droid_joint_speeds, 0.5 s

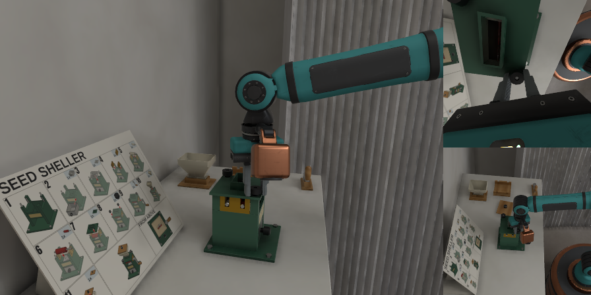R joints 17 -7 110 1 78 -113, 554 -153 162, -1 1 -100, -100 -10 1, 26. Camera 659 550 446, -4 -97 -25, -100 4 1

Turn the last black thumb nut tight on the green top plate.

[0.00, 0.00, 0.00, -0.01, -0.03, 2.07, 1.00]
